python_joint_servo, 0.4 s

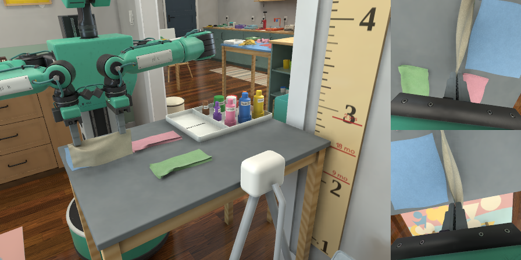R joints 92 49 -84 117 94 -96 -19, 507 -208 117, 0 0 -100, 100 -5 0, 2. L joints 100 11 -93 96 99 -87 -7, 517 -66 118, 0 -1 -100, -100 4 -1, 2. Torso joints 515. Base. Camera 1374 -317 489, -77 49 -41, 55 83 -5
right.servo_j([1.604, 0.856, -1.464, 2.036, 1.649, -1.684, -0.333])
right.gripper.move(0.002)
left.servo_j([1.745, 0.183, -1.632, 1.678, 1.730, -1.516, -0.130])
left.gripper.move(0.002)
torso.move(0.515)
base.move(0.000, 0.000, 0.000)

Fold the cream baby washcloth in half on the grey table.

right.servo_j([1.584, 0.841, -1.468, 1.983, 1.673, -1.689, -0.366])
right.gripper.move(0.000)
left.servo_j([1.719, 0.172, -1.632, 1.623, 1.756, -1.534, -0.174])
left.gripper.move(0.000)
